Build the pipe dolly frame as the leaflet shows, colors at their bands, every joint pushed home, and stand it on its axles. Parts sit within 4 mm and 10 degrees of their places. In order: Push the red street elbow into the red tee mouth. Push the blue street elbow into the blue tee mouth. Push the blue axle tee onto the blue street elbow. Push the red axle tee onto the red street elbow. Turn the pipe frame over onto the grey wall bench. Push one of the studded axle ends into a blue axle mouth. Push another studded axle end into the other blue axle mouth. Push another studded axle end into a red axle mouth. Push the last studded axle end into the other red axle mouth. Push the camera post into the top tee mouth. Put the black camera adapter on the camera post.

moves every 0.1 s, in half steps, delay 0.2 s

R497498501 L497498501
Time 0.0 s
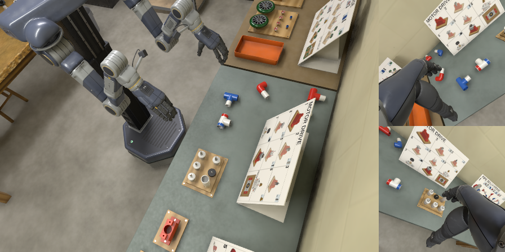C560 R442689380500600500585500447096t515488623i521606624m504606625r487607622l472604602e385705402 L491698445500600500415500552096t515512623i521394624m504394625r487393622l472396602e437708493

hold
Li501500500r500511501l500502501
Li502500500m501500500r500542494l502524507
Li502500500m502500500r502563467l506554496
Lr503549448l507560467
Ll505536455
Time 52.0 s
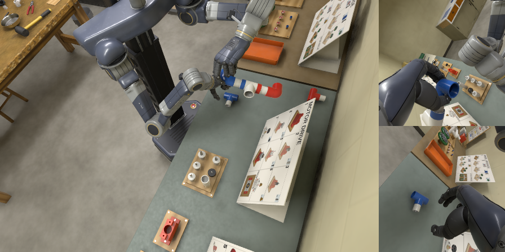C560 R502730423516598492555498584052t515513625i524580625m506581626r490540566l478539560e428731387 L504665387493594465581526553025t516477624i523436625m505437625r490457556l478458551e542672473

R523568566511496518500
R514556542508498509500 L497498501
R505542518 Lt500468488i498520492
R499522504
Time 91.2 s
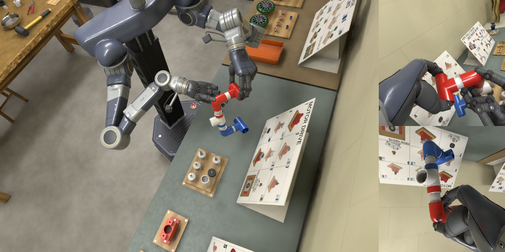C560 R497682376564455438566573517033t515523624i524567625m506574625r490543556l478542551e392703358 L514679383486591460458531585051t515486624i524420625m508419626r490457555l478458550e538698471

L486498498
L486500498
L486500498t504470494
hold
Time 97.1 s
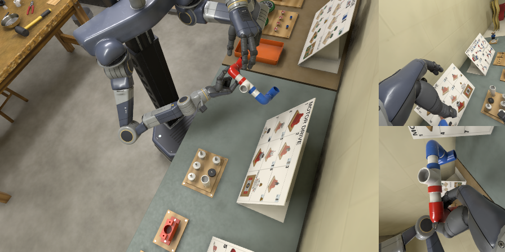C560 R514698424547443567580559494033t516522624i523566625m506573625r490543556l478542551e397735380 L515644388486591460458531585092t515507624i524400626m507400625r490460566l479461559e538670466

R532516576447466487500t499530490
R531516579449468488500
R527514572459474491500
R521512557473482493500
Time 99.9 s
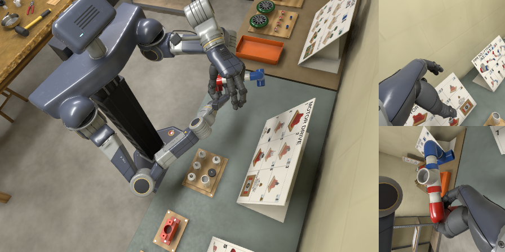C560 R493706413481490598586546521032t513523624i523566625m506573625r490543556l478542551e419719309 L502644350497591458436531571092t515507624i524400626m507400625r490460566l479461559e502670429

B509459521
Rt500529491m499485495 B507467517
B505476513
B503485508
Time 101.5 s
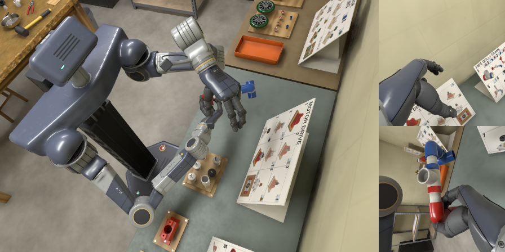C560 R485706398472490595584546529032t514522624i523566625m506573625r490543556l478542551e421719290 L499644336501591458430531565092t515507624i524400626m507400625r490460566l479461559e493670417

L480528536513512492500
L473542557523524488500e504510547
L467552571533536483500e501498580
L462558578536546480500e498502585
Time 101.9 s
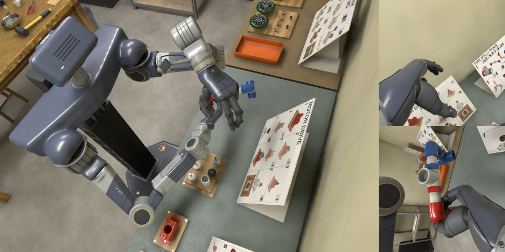C560 R485706398472490595584546529032t514522624i523566625m506573625r490543556l478542551e421719290 L497648341502593464436529571092t515507624i524400626m507400625r490460566l479461559e494672423

L460560578534552479500e491504585
L462558574528558479500e486510590
L465556571521562480500e486530571
L465554569515564480500e482542570
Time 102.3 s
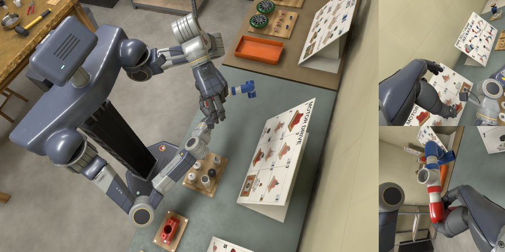C560 R485706398472490595584546529032t514522624i523566625m506573625r490543556l478542551e421719290 L490662359509599487470515594092t515507624i524400626m507400625r490460566l479461559e492673442

L465552569507564479500e477556564
L465552571499564477500e468566565
L467552571493564475500e461580561
L467552571488562473500e448586563
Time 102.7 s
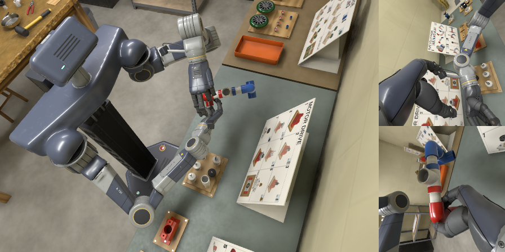C560 R485706398472490595584546529032t514522624i523566625m506573625r490543556l478542551e421719290 L483674375520597488519508598092t515507624i524400626m507400625r490460566l479461559e486685457

L467552571482558471500e432590566
L465554575477556467500e416600557
L465558577476552465500e397604551
L467560578473546466500e378594547
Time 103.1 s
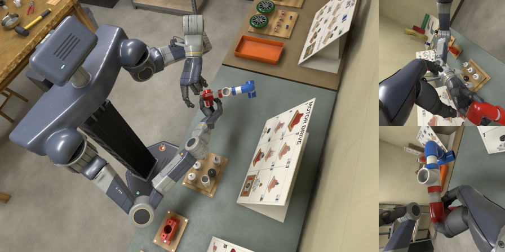C560 R485706398472490595584546529032t514522624i523566625m506573625r490543556l478542551e421720290 L477685390531588465562509578092t515507624i524400626m507400625r490460566l479461559e472706471

L467558576474540469500e371584534
L472546562481528475500e394560516
L480534544488518484500e425538505
L489518522494510492500e461518502
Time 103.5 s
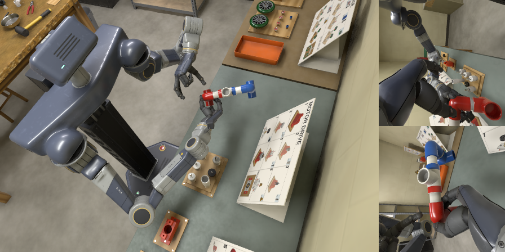C560 R485706399472490595584546529032t514522624i523566625m506573625r490543556l478542551e421719290 L470697406536570438585503553092t515507624i524400626m507400625r490460566l479461559e445724478

R501496498502500501500
R508484502509504505500 L498500499
R515468505518506514500
R523450507530508524500
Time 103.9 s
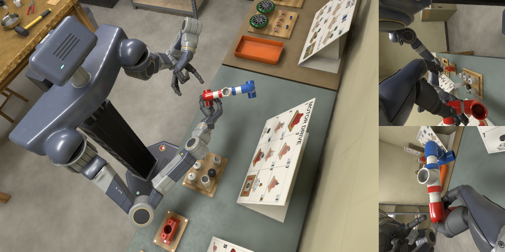C560 R486706398472489595583547530032t514522624i523566625m506573625r490543556l478542551e421720291 L468701410536565433588500547092t515507624i524400626m507400625r490460566l479461559e440726479

R532434506538512533500
R537428502542512539500
R539426498547510543500
R540430494549508545500
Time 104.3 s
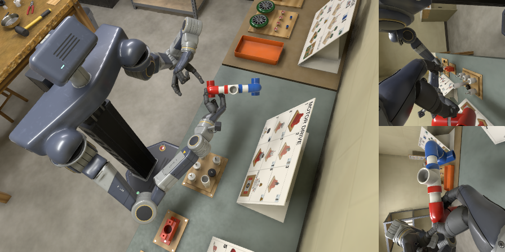C560 R493693400485461591574556536032t514522624i523566625m506573625r490543556l478542551e424721295 L468701410536565433588500547092t515507624i524400626m507400625r490460566l479461559e440726479

R539436489549506545500
R537442484549504545500
R535448482549502545500
R536452480549500545500
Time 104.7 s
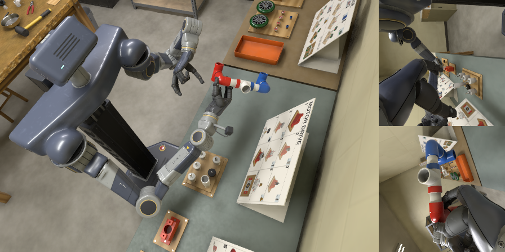C560 R503677397510430571555563555032t514522624i523566625m506573625r490543556l478542551e426722300 L468701410536565433588500548092t515507624i524400626m507400625r490460566l479461559e440726479

R535458477549500545500
R535466477549498545500
R533472477549496545500
R533480477549494543500
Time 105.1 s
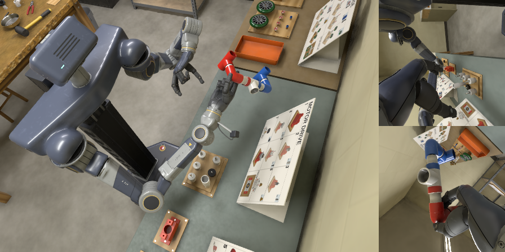C560 R513667392538418542533554577032t513522624i523566625m506574625r490543556l478542551e428722305 L468701410536565433588500548092t515507624i524400626m507400625r490460566l479461559e440726479

R531484476549494543500
R528490478549494543500t503530490i500489496m498485496
R528494479549492543500
R527502481552492542500
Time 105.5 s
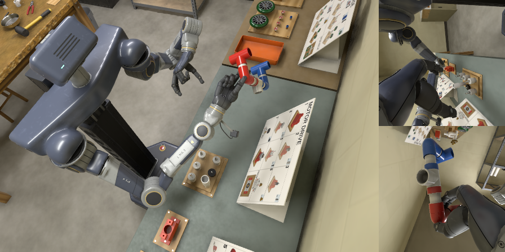C560 R523664386565426514514530594032t512522624i524565625m506574625r490543556l478542551e429723309 L468701410536565433588500548092t515507624i524400626m507400625r490460566l479461559e440726479

R524504483552492542500
R521510486552492542500t505530490i499491498m498484495
R517514487552492542500
R515520492552490542500
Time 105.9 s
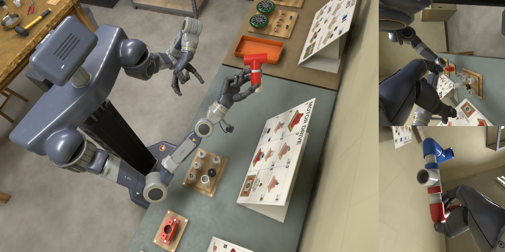C560 R530666381586450494504495600032t512523624i524564624m506574625r490543556l478542551e430725315 L468701410536565433588500548092t515507624i524400626m507400625r490460566l479461559e440726479

R512520495552490540500
R509526497552492540500
R504528499552492540500
R501530503554492541500
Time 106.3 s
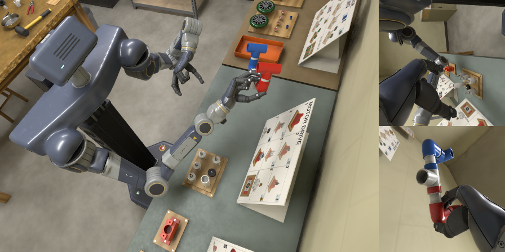C560 R535673379598484488504458591032t512522624i524565625m506574625r490543556l478542551e429728322 L468701410536565433588500548092t515507624i524400626m507400625r490460566l479461559e440726479

R498532506554494541500
R495532509552494540500t506531490i500489496m499485496
R490534511554494541500
R487534513554496541500
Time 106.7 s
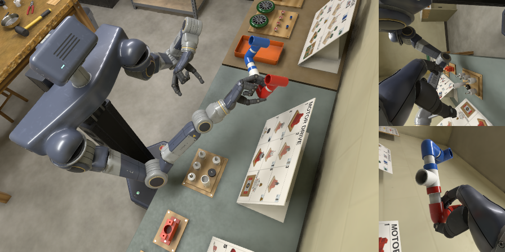C560 R536682381598520495518429568033t512522624i524566625m506574625r490543556l478542551e425732332 L468701410536565433588500548092t515507624i524400626m507400625r490460566l479461559e440726479

R485536514554498542500
R482534515552498542500
R479534519552498540500
R474536521552500542500
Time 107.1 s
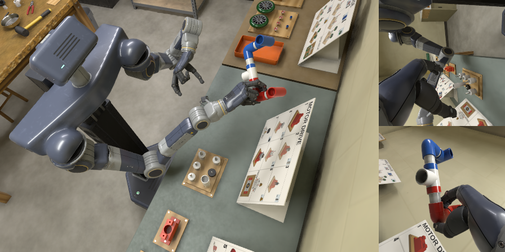C560 R533692385586549512542417537033t513522624i524566625m506574625r490543556l478542551e421734343 L468701410536565433588500548092t515507624i524400626m507400625r490460566l479461559e440726479

R472536522552502542500
R470534522552504542500
R470532522548504541500
R479518512529502526500
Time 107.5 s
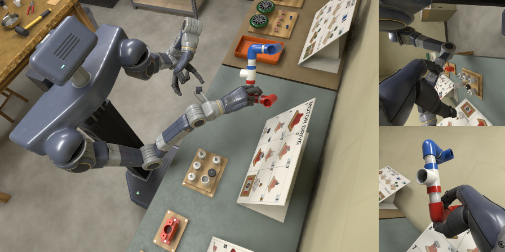C560 R527701391567565535568427505033t514522624i524566625m506574625r490543556l478542551e417736351 L468701410536565433588500547092t515507624i524400626m507400625r490460566l479461559e440726479

R491504503
hold
hold
hold
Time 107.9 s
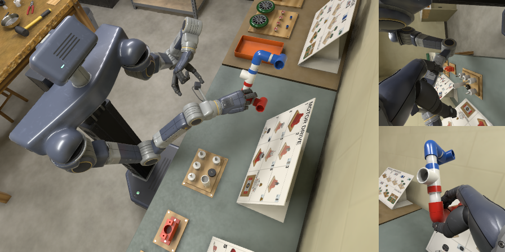C560 R524705394557568546579439492033t515522624i524566625m506573625r490543556l478542551e416736353 L468701410536565433588500548092t515507624i524400626m507400625r490460566l479461559e440726479

hold
R497496497 L495498496
R495494496
hold
hold
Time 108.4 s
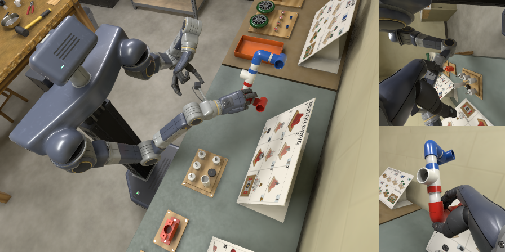C560 R524705393557568546579439492033t515522624i524566625m506573625r490543556l478542551e416736353 L468701410536565433588500548092t515507624i524400626m507400625r490460566l479461559e440726479

hold
R482514511523502520500
R465532523544506539500
R458536526549508545500
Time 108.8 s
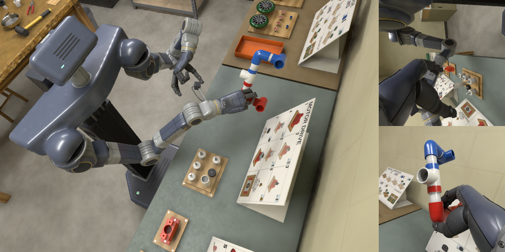C560 R522706394553568550583445488033t515522624i524566625m506573625r490543556l478542551e415736354 L468701410536565433588500548092t515507624i524400626m507400625r490460566l479461559e440726479

R457536528546510546500
R455536528544510548500
R452536526543512550500e478500529
R449538528543512550500e476500528
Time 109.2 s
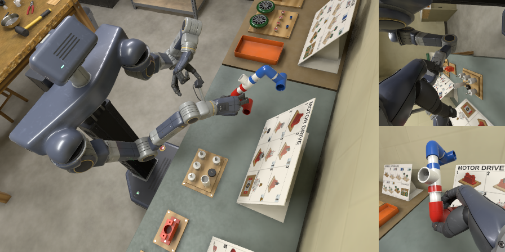C560 R513715402533562571594486468033t517522624i524567625m506573625r490543556l478542551e410736360 L468701410536565433588500548092t515507624i524400626m507400625r490460566l479461559e440726479

R447538529540514551500
R443540526536516551500
R441542525534516551500
R445542522530514550500t499530490
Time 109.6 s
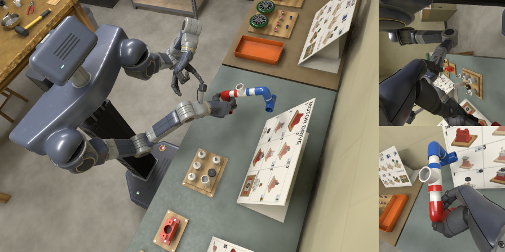C560 R501723408520548585585534461032t518523624i524567625m506573625r490543556l478542551e404737365 L468701410536565433588500547092t515507624i524400626m507400625r490460566l479461559e440726479

R450542518524512543500
R469544511513508525500
R488542505
R496526499
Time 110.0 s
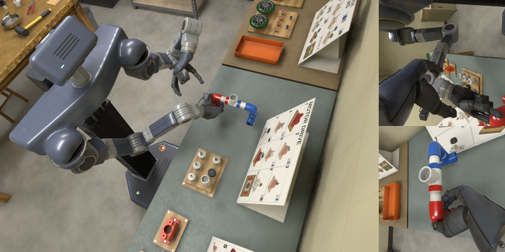C560 R491733413515537592566565463032t518523624i524567625m506573625r490543556l478542551e399739366 L468701410536565433588500547092t515507624i524400626m507400625r490460566l479461559e441726479

hold
Rt498530490
R498496499
hold
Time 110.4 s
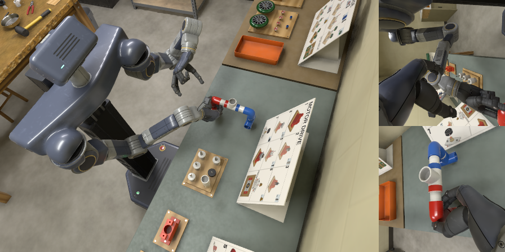C560 R491737413515537592566565463032t517523624i524567625m506573625r490543556l478542551e398741364 L468701410536565433588500548092t515507624i524400626m507400625r490460566l479461559e441726479

R498498499499500497500
hold
R499508497497498495500t497530490
R499522497496498492500
R499528497496498492500
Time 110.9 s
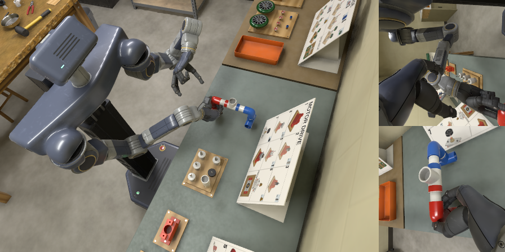C560 R491737413515537592566565463032t517523624i524567625m506573625r490543556l478542551e397741364 L468701410536565433588500548092t515507624i524400626m507400625r490460566l479461559e440726479

R497528497496496492500
R497522497
R499516497
R498510499
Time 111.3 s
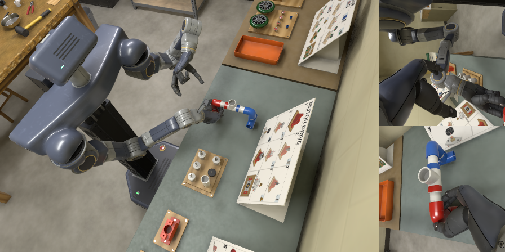C560 R491744413515539591570561463032t515523624i524567625m506573625r490543556l478542551e395743361 L468701410536565433588500548092t515507624i524400626m507400625r490460566l479461559e440726479

R498508499
R496504499
R496502499
hold
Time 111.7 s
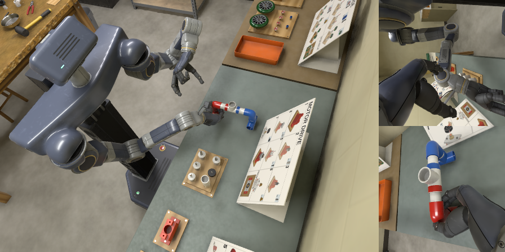C560 R491746413515539591570561463032t515523624i524567625m506573625r490543556l478542551e394744360 L468701410536565433588500548092t515507624i524400626m507400625r490460566l479461559e440726479

hold
hold
Rt499518495i500492498m499492498 Lt500492500i500506500m500507500
Rt500503500i500499500m500498500 Lt500486500i500511500m500512500
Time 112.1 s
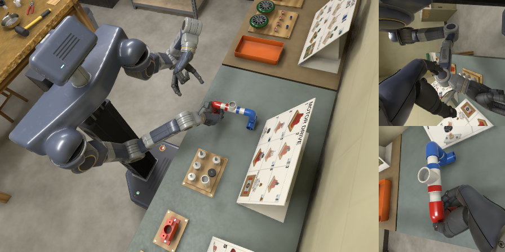C560 R491746413515539591570561463032t515523624i524567625m506573625r490543556l478542551e394744360 L468701410536565433588500548092t515507624i524400626m507400625r490460566l479461559e440726479

Rt500499500i500501500m500501500 Lt499487500i500511500m500512500
R498500499t500498500i500503500m500503500 Lt499487500i500510500m500512500
Rt500497500i500504500m500504500 Lt500494500i500511500m500511500
Rt500494500i500508500m500506500r500499501l500499501 Lt500495500i500504500m500505500
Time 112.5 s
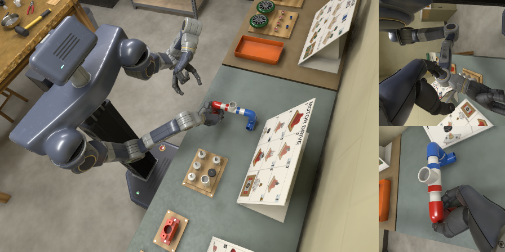C560 R491747413515539591570560462036t515521624i524568625m506574625r490543556l478542551e394744360 L468701410536565433588500547066t515493624i524412626m506412625r490460566l479461559e440726479

Rt500487500i500515501m500512501r500500503 Lt500496500i500505500m500504500
Rt500490500m500508500r500499504l501498505 Lt500495500i500502500
Rr500497505l501499503 Lt500499500
Rr500498506l501499506 Lt500495499i500503499m500503499
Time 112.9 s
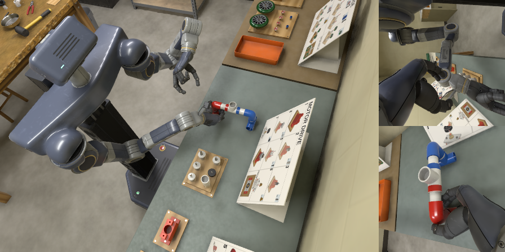C560 R491747413515539591570560462057t515511624i524581626m506585625r490542558l478541552e394744360 L468701410536565433588500548050t515486624i524420626m506421625r490460566l479461559e440726479

R496498499r500499505 Lt500501500i500501500m499500500
Rl500499504 Lt500501500m500499500
Li500499500
Rl500500501
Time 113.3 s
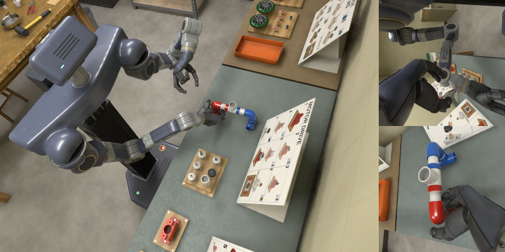C560 R491747413515539591570560462063t515508624i524585626m506586625r490540565l479539559e394744360 L468701410536565433588500548047t515484624i524422626m506422625r490460566l479461559e440726479

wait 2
R497494491 L496504492
R494486473 L494520479
R493474449499496496500 L492538460
R497456430492488485500 L492556441
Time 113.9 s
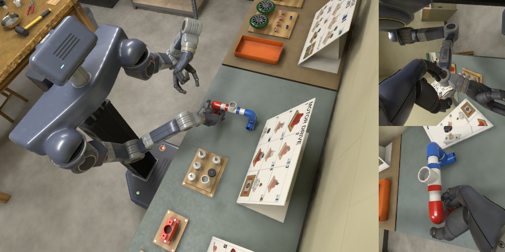C560 R491746411515539591571560462063t515508624i524585626m506586625r490540566l478539560e394744359 L468702409536565433588500548048t515484624i524422625m506422625r490460566l479461559e440728477

R502442415481480473500 L490572425e473556441
R503436411472472462500 L489584417e462560429
R502438415468466456500 L488588414e452562415
R497448419463464457500 L488588412e443556408
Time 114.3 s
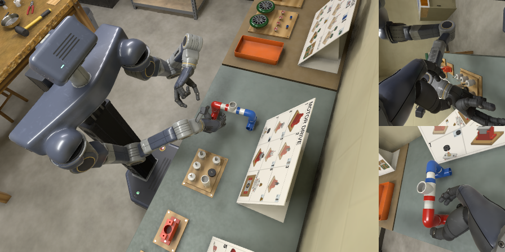C560 R491736395511546588582545466063t515508624i524585626m506586625r490540566l478539560e398744355 L467716395536565433588500547048t515484624i524422625m506422625r490460566l479461559e435740464

R491456424461466458500 L492586413
R483466427458466459500 L494582420
R478476432456464461500 L497570432
R473484435455464464500e512500476 L504550449e471508453
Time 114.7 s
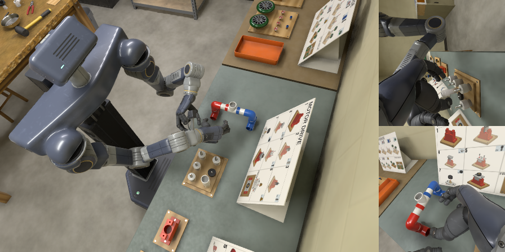C560 R490726377508566574598507482063t515508624i524585626m506586625r490540566l478539560e404744349 L465735375536565433588500547048t515484624i524422625m506422625r490460566l479461559e421751442

R468492435454464466500e509500478 L506532468e495500496
R465498438453462468500 L502514488
R461504439453460470500
R457510438455460471500
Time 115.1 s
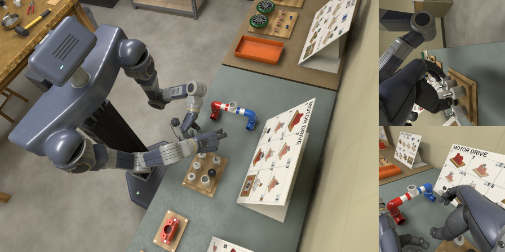C560 R484724361512586550597479513063t515508624i524585626m506586625r490540566l478539560e405744344 L466745365536565433588500547048t515484624i524422625m506422625r490460566l479461559e418752437

R454514439456460473500
R451518442455458475500
R448524446455454475500 L497500501
R444528451458452474500
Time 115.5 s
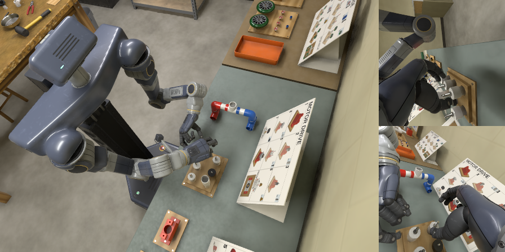C560 R475727346521595523582470550063t515508624i524585626m506586625r490540566l478539560e402747337 L466745365536565433588500548048t515484624i524422625m506422625r490460566l479461559e418752437

R443528454460452474500
R442530458464450476500
R442530465466448474500
R443530473471448472500
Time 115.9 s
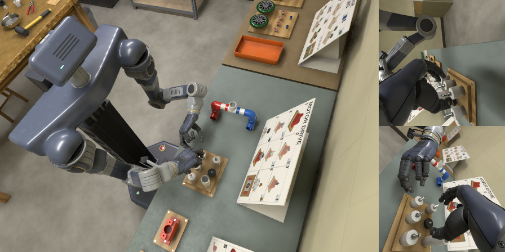C560 R464733335535594503552478583063t515508624i524585626m506586625r490540566l478539560e394750332 L466745365536565433588500548048t515484624i524422625m506422625r490460566l479461559e418752437

R447528481474448469500
R452524487479448466500
R459520491485454468500
R473514493491466476500
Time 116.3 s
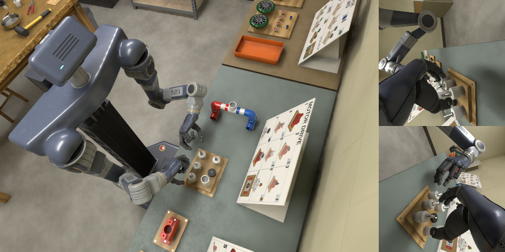C560 R453739329556583502511490599063t515508624i524585626m506586625r490540566l478539560e383752331 L466745365536565433588500547048t515484624i524422625m506422625r490460566l479461559e418752437

R482510496495476482500e477502495
R487508496497482484500e475502492
R487506494497484484500e477500493
R497512495498486487500e483500494
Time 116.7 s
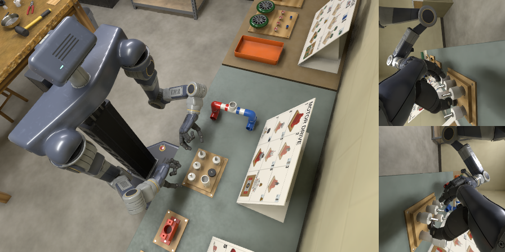C560 R448742328568572512486497599063t515508624i524585626m506586625r490540566l478539560e376753331 L466745365536565433588500548048t515484624i524422625m506422625r490460566l479461559e418752437

R511522497499492491500
R513518500499496496500
R506508500499498497500
hold
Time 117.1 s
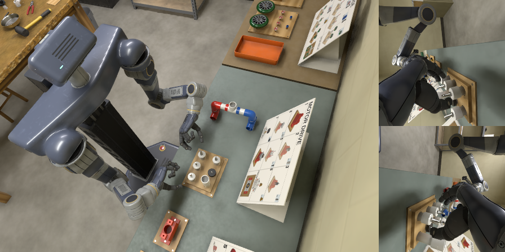C560 R449745328573566517477500597063t515508624i524585626m506586625r490540566l478539560e374753330 L466745365536565433588500547048t515484624i524422625m506422625r490460566l479461559e417752437

hold
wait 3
R499500502 L499500502
L501500503
hold
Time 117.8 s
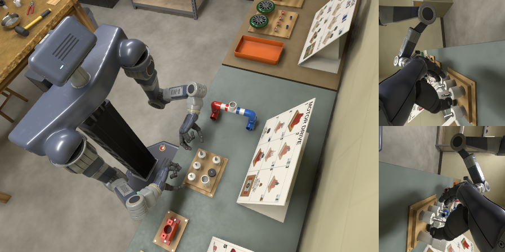C560 R449745327573566517476500597063t515508624i524585626m506586625r490540566l478539560e374753330 L466745365536565433588500548048t515484624i524422625m506422625r490460566l479461559e418752437

hold
R511512504t500506500i500497499m500495500 L504512489
R525524508 L512524475
R534532511502502501500t500505500i500495500m500495501 L517532468
